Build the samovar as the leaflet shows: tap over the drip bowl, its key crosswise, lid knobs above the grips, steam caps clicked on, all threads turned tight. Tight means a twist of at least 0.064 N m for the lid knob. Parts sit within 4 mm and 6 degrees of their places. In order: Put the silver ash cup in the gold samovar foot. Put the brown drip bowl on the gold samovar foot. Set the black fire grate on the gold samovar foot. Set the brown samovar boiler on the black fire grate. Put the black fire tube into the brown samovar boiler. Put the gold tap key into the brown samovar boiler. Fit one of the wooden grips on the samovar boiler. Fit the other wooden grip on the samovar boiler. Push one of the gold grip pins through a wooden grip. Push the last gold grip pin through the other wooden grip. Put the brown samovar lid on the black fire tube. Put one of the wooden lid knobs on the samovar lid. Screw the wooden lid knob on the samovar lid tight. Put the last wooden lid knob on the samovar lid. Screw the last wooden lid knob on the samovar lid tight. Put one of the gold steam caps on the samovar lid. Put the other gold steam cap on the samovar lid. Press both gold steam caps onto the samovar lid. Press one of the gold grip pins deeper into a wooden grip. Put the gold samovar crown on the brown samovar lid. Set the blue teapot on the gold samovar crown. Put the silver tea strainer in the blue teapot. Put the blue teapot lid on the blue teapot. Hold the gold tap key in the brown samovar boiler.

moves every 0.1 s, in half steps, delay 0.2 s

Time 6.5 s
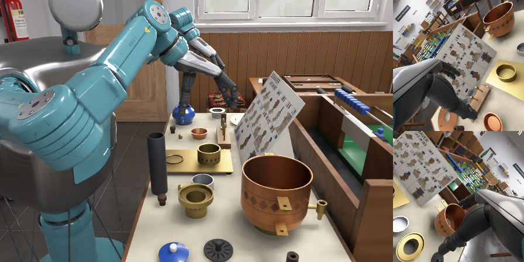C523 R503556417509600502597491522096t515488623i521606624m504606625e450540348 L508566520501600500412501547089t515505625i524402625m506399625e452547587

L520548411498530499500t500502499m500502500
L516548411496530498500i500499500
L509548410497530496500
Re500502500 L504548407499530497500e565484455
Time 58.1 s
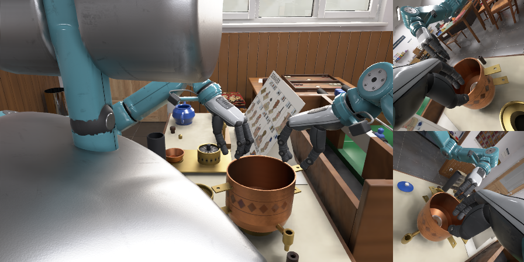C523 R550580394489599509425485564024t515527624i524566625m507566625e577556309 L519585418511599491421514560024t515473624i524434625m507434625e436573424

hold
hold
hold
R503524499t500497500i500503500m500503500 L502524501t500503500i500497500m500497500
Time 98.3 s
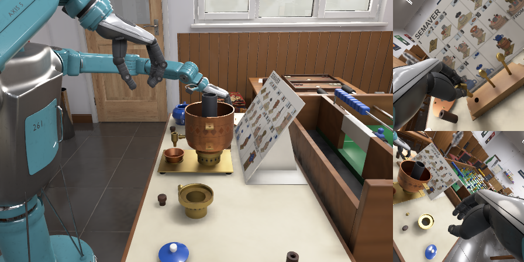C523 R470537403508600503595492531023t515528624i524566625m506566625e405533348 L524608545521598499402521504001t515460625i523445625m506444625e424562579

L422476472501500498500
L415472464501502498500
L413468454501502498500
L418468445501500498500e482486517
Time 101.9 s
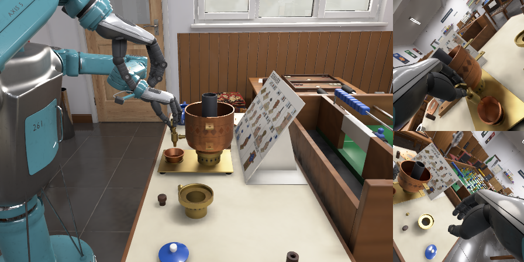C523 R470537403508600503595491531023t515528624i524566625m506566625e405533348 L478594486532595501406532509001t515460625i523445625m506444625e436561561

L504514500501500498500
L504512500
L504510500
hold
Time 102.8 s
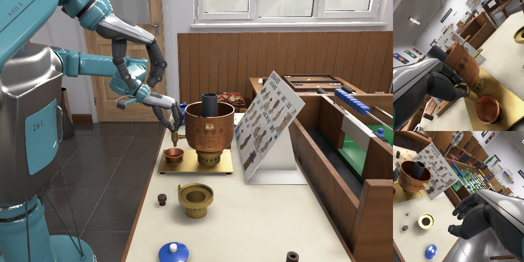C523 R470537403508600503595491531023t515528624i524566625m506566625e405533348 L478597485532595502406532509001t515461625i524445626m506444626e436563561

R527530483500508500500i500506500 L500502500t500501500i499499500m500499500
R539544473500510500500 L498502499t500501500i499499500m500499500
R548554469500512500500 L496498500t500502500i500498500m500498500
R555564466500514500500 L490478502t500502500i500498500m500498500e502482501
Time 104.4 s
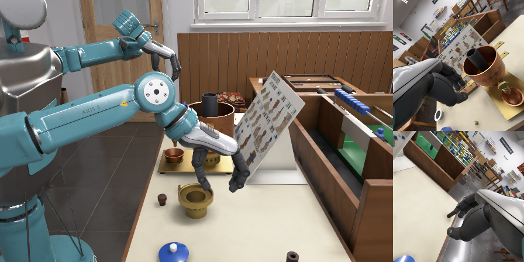C523 R511586375506600500600494492035t515522624i524573625m506572625e416551353 L473558509511599499401511503014t515467624i523438625m506439625e427542576

R552560466498514499500 L501490507
R545550472498512499500
R535538480498510499500
R519520490
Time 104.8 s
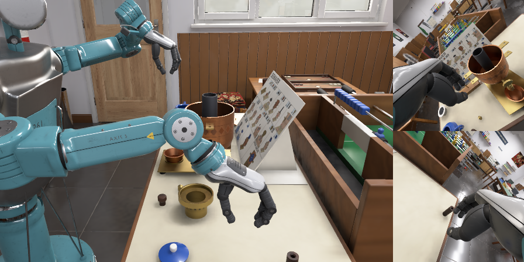C523 R522599367506600499598494482035t515522624i524573625m506572625e424556362 L473555512509600499400509503014t515467624i523438625m506439625e426541577

hold
R501498498501500498500
hold
R502500501
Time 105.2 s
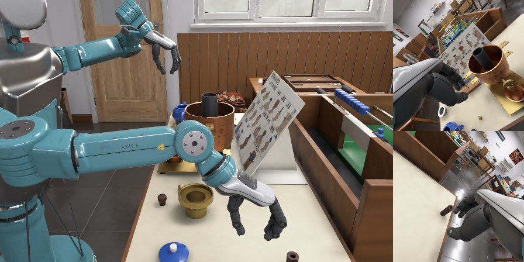C523 R525601366506600499598494480035t515522624i524573625m506572625e426557364 L473555512509600499400509503014t515467624i523438625m506439625e426541577

hold
B502500500
B510501499
B525501498
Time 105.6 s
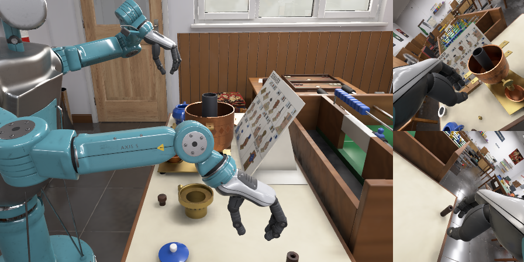C523 R525601366506600499598493480035t515522624i524573625m506572625e426557364 L473555512509600499400509503014t515467624i523438625m506439625e427541577

B538501497
B543501497
B537501497
B522501498
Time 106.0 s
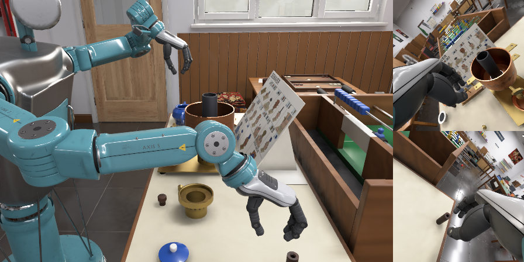C523 R541602364506600499598494479035t515522624i524573625m506572625e439557364 L490555511508600499400508504014t515467624i523438625m506439625e442541576

R496496500
hold
hold
hold
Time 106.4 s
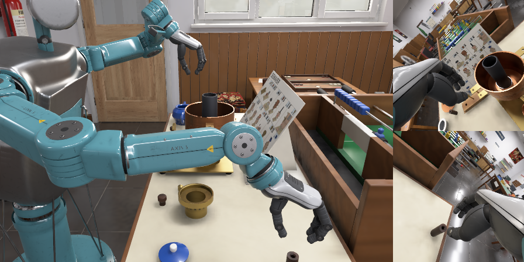C523 R544601364507600499597493479035t515522624i524573625m506572625e445557364 L493554511509600499400509504014t515467624i523438625m506439625e448541576

hold
hold
hold
hold
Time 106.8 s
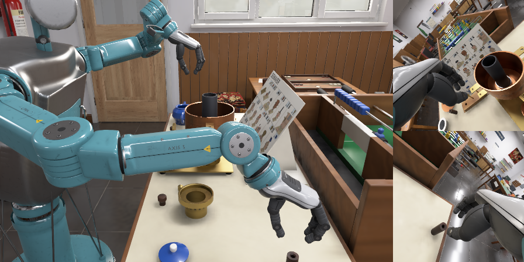C523 R543601364506600499598493479035t515522624i524573625m506572625e444557363 L493555511509600499400509504014t515467624i523438625m506439625e447541576

R500514500
R499528497
R499536497
R498534499
R499522502
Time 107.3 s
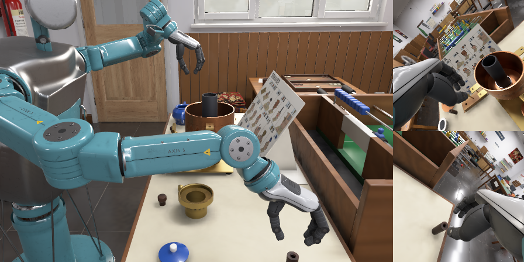C523 R543605364506600499598494479035t515522624i524573625m506572625e444559364 L493555511509600499400509504014t515467624i523438625m506439625e448541576

hold
hold
hold
R505520498
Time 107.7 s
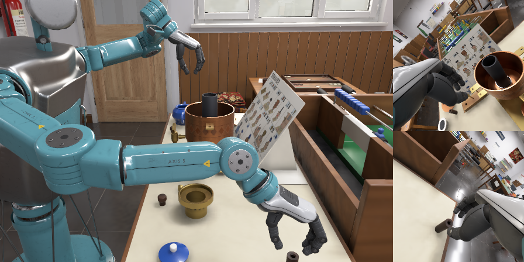C523 R543609364506600499598493479035t515522624i524573625m506572625e444560364 L493555511509600499400509504014t515467624i523438625m506439625e448541576

R507542499
R506552501498498499500
R502546501
R500534500
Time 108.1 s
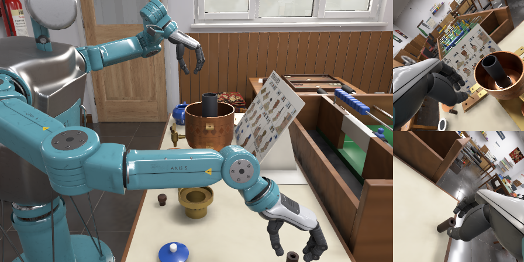C523 R544616364506600499598493479035t515522624i524573625m506572625e445563366 L493555511509600499400509504014t515467624i523438625m506439625e448541576

R500524500
R500514500
R500508500
hold
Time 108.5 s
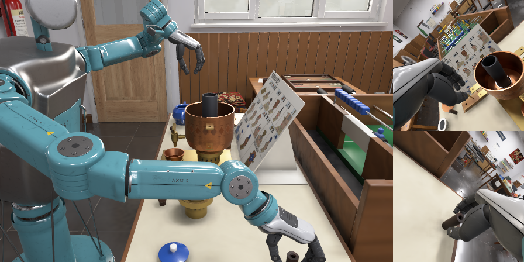C523 R544622364507600498598493480035t515522624i524573625m506572625e445566367 L493555511509600499400509504014t515467624i523438625m506439625e448541576

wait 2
Rt500505500i500495500m500495500
Rt500510500i500490500m500489500
Rt500503500i500499500m500499500
Rt501511498i499496499m500496499
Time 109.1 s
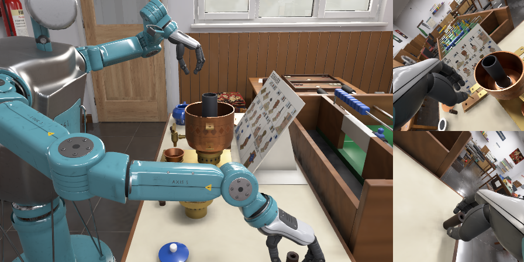C523 R544622364507600498598493480030t515524624i524570625m506569625e445566368 L493555511509600499400509504014t515467624i523438625m506439625e448541576

Rt500502500i500496500m500496500
Ri500496500m500496500
Ri500501500m500501500
Rt501511497i499498499m500498499
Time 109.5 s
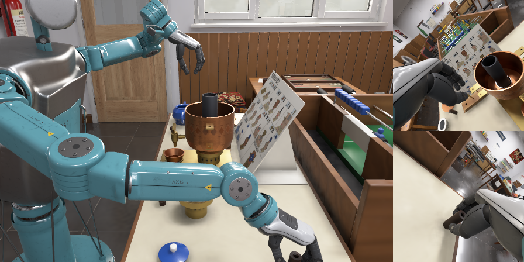C523 R544622364507600498598493480018t515530624i524564625m506563625e445566368 L493555511509600499400509504014t515467624i523438625m506439625e448541576

Rt502521492i499493497m499492496
Rt502522491i499489496m499489495
R500498500t502520492i498487496m499488495
R500492500t502520492
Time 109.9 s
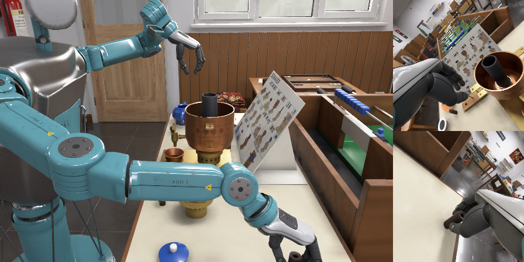C523 R544622364507600498598493480015t515535623i524565625m506563624e445566368 L493555511509600499400509504014t515467624i523438625m506439625e448541576

R500484500
R500474500
R500464500t502520493m500490496
R500456500t502518494i499489497m500491497
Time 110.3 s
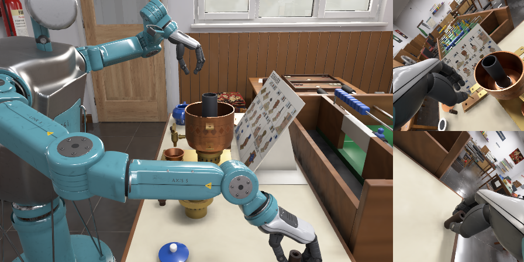C523 R544620364507600498598493480014t515534623i523564625m505562624e445565367 L493555511509600499400509504014t515467624i523438625m506439625e448541576

R500462500
R500482500t502517494i499491497m501492497
Rt501515495m501493497
Rt501514495i499493498m500494497
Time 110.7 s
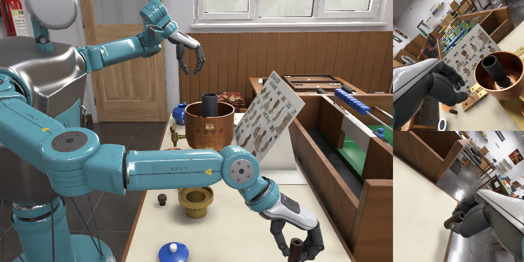C523 R544612364507600498598493480014t515534623i524564625m505562624e445562365 L493555511509600499400509504014t515467624i523438625m506439625e448541576

Rt501513495
R494496511t501513496m500494498
R487490529503498499500m500494498e487492482
R476484550505498498500t502515495m500493497e481490472
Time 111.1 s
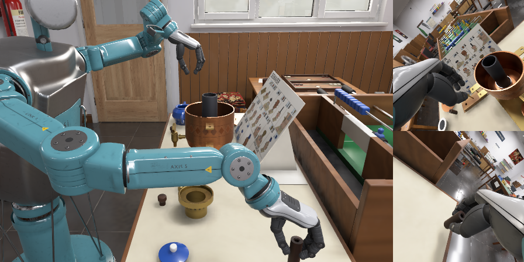C523 R544612364507600498598493480015t515533623i524564625m506562624e445562365 L493555511509600499400509504014t515467624i523438625m506439625e448541576

R465478570505496498500
R459474582504496500500t502516495i498492498m500492497
R456472588505494498500
R456470592507494499500
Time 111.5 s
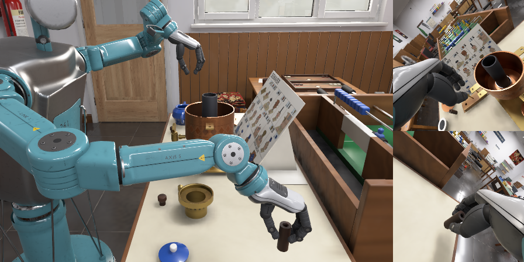C523 R538607378508600502598492482015t515533623i524564625m507562624e440560359 L493555511509600499400509504014t515467624i523438625m506439625e448541576

R454472591507494499500
R456470592507494499500t501514495m499493497e501488498
R456468592506494501500
R454466591506494501500t501513496i499493498
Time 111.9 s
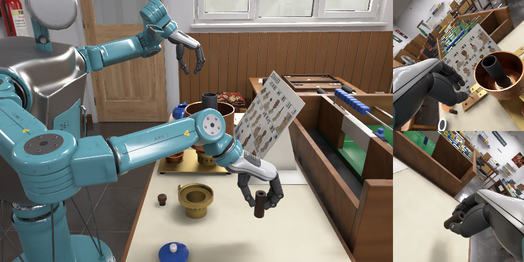C523 R529602396510599506598491485015t515533624i523564625m507562625e438559357 L493555511509600499400509504014t515467624i523438625m506439625e448541576

R455464589507494499500
R454460587507494499500t502513496
R455456585507496499500
R453454584504496500500e523480526
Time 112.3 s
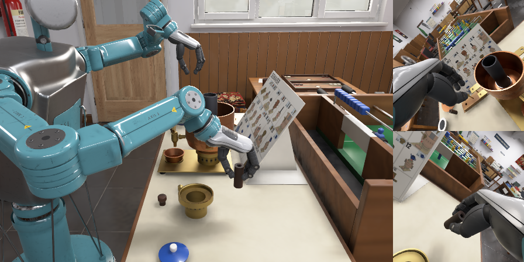C523 R519593417510599511599491489015t515533624i523564625m506562624e441558359 L493555511509600499400509504014t515467624i523438625m506439625e448541576

R454454582504494500500e523476528
R458466584507494499500e526484532
R464490585507494499500
R477516574504496500500
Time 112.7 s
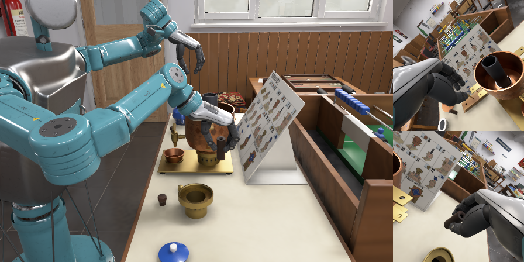C523 R510585433511598515599491492015t515533624i523564625m506562624e446554365 L493555511509600499400509504014t515467624i523438625m506439625e448541576

R490536553504496502500
R497536530
hold
R501504503501500498500
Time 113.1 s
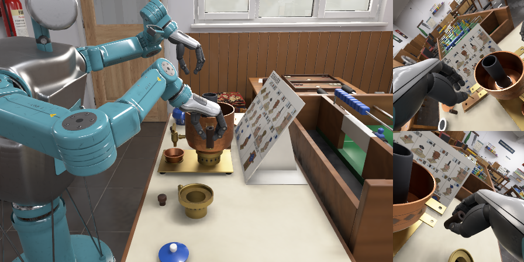C523 R506590447510598519599491495015t515533624i523564625m506562624e450557372 L493555511509600499400509504014t515467624i523438625m506439625e448541576

hold
hold
R499504506502500501500
R499508515505500503500
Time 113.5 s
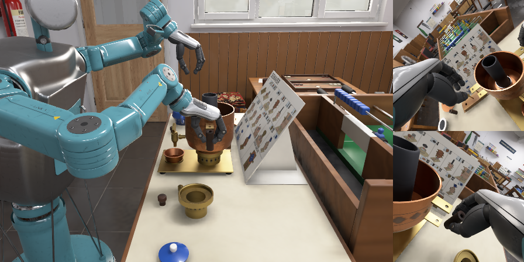C523 R506590448510598519599491495015t515533624i523564625m506562624e450558372 L493555511509600499400509504014t515467624i523438625m506439625e448541576

R499510515
R501508512
R499508506
R499508502
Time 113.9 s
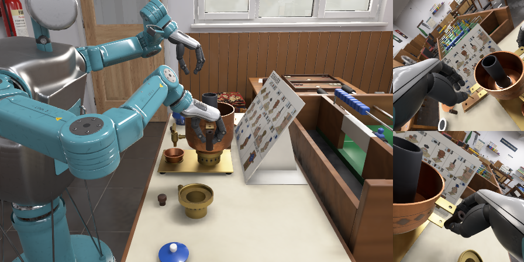C523 R506592450509597521600492494015t515533624i523564625m506562624e451559374 L493555511509600499400509504014t515467624i523438625m506439625e448541576

R500506500
hold
hold
R499498506488500498500
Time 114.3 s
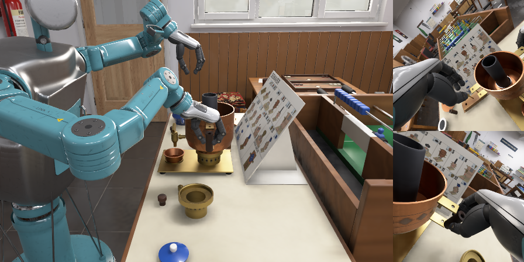C523 R506593450509597521599492494015t515533624i523564625m506562624e451560374 L493555511509600499400509504014t515467624i523438625m506439625e448541576

R501494512476500499500
R501494516472500501500
R501496516475500500500
R501498516e513480534
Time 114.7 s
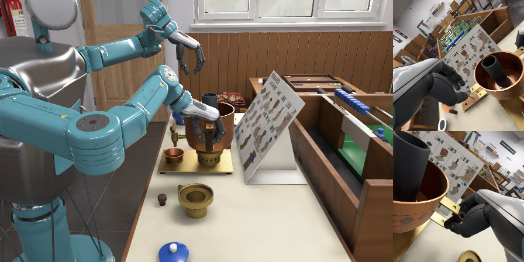C523 R506592452509599508599491496015t515533624i523564625m506562624e454557380 L493555511509600499400509504014t515467624i523438625m506439625e448541576

R502498517496500500500
R501500514
R500500513
R500500509
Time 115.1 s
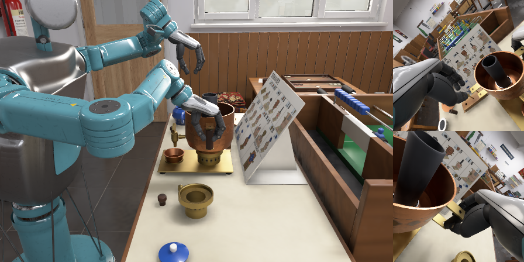C523 R506592455509600502599491496015t515533624i523564625m506562624e456554385 L493555511509600499400509504014t515467624i523438625m506439625e448541576

hold
R500502500t500513496i499492498m500494498
hold
R500502500
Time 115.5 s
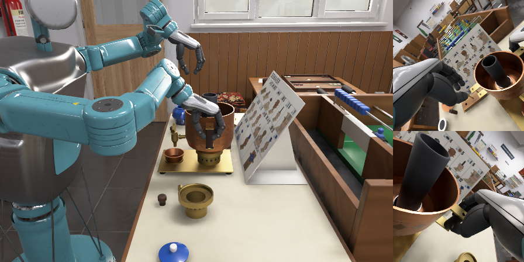C523 R506592456509600502599491496015t515533624i524564625m506562624e456554386 L493555511509600499400509504014t515467624i523438625m506439625e448541576

hold
hold
R502500501t502512497i499493498m500494498
R504500502
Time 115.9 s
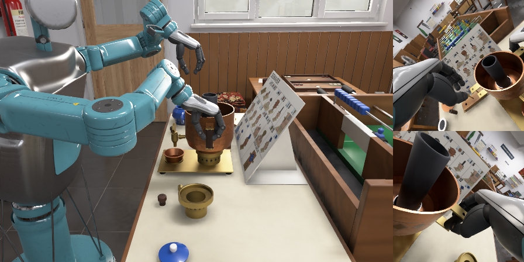C523 R506592456509600502599491496015t514533624i524563625m506562625e456555386 L493555511509600499400509504014t515467624i523438625m506439625e448541576

Rt502512497i499494498m500495498
Rt502511497
R500502500t502510497i499495498
hold
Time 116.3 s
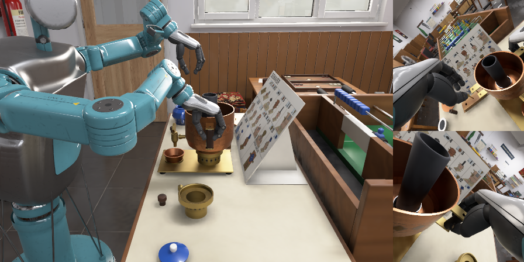C523 R507592457509600502599491496015t514532624i524563625m506562625e456554386 L493555511509600499400509504014t515467624i523438625m506439625e448541576

Rm500496499
hold
Rt502508498i499496499 L501502503t500504500i501497500m500496500
Rt501503499i500498499m500498499 L508512515t500510500i501491500m500490500
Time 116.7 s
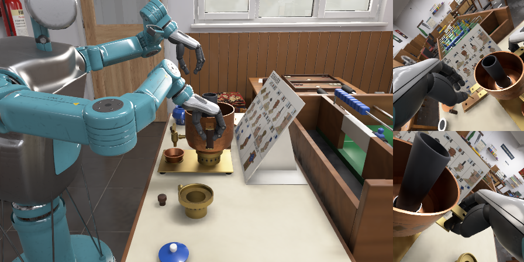C523 R507592457509600502599491496015t514533624i524563625m506562625e456555386 L493555511509600499400509504014t515468624i523438625m506438625e448541576

Rt500499500i500501500m500500499 L518524530t500511500i500490500m500490500
Rt500499500i500501500m500501500 L528536546
Rt500498500i500502500m500502500 L533546558
Rt500498500i500502500m500503500 L537552567
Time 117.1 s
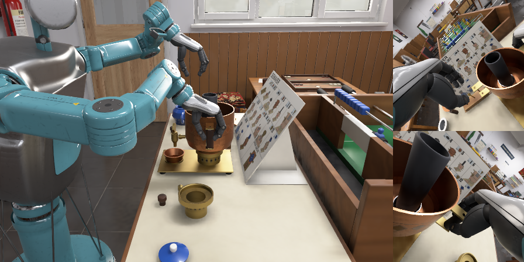C523 R507592456509600502599491496018t514531624i524565625m507563625e456555386 L497559516509600499400509504034t515478624i524429625m506429625e444544580

Rt500493500i500506500m500506500 L538556570
R500498500t500491500i500508500m500508500 L539556571500500500500
R499498497i500505500 L541556572
R500496475t501496500i500503500 L541556572
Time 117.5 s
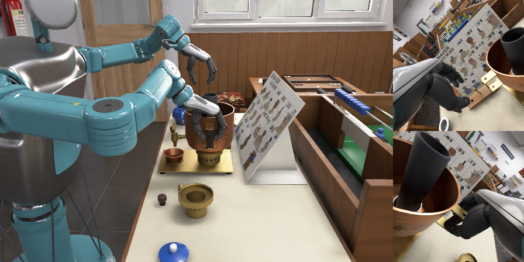C523 R507592457509600502599491496030t514525624i524570625m507569625e456555386 L505571531508600499400508504036t515479624i524428625m506428625e437551588

R499494450500498500500t501498500 L540554573500500500500
R498488427500492500500 L540550573
R493478419497488501500 L542548574e483508511
R486448445497482501500 L543546577500500500500e490504506
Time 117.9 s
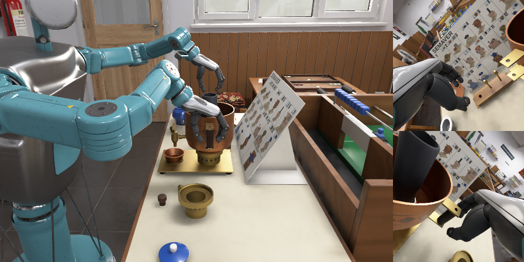C523 R506590445509600502600491500037t515521624i524573625m507573625e453555377 L515583548508600499400508504036t515479624i524428625m506428625e431556592

R480418478499480502500 L544542580
R469404504500478500500e491450486 L542542579500500500500
R460408511499478502500e493448492 L541548572
R456412502499478502500 L531560553502498501500
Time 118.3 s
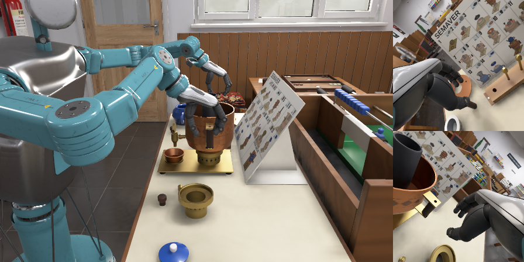C523 R502576441509600503599491513037t515521624i524573625m507573625e448547369 L523591563507600499400507504036t515479624i524428625m506428625e429557593

R454418489499480502500 L519572533
R458432485500482500500 L508568515
R470446489500486500500 L503554504
R485468494499492502500 L500530500
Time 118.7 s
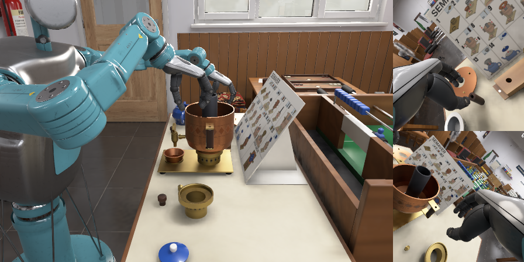C523 R492559440509600503596491527037t515521624i524573625m507573625e445539365 L528605571506600499400506504036t515479624i524428625m506428625e431562591

hold
L500502500
hold
L500500500
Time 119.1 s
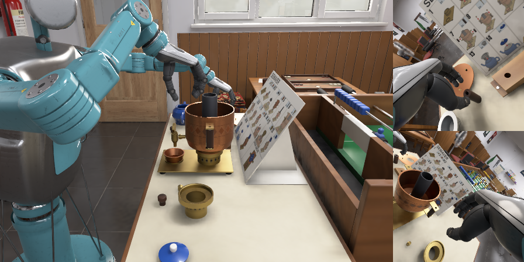C523 R490555439508600503595492531037t515521624i524573625m507573625e444538365 L528609571507600499400507503036t515479624i524428625m506428625e430563591

hold
hold
L498500499
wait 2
L500500500
hold
L502510501
L503532504
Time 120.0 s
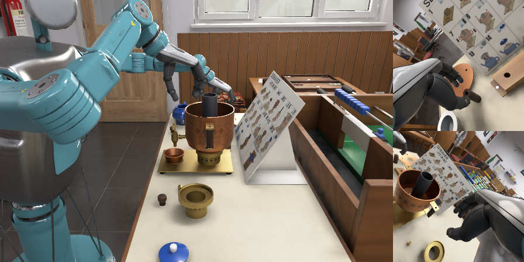C523 R490555439508600503595492531037t515521624i524573625m507573625e444538365 L528609571507600499400507503036t515479624i524428625m506428625e430563591

L502548505
L501548503
L500540500
L500530500
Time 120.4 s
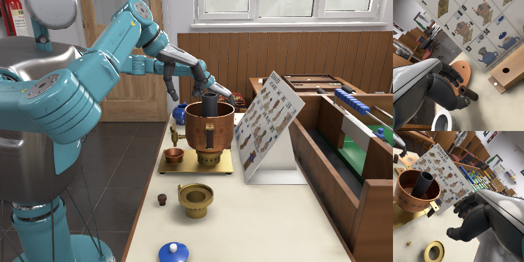C523 R490555439508600503595492531037t515521624i524573625m507573625e444538365 L528617572507600499400507503036t515479624i524428625m506428625e430566591

L500520500
L500510500
L500504500
L500502500
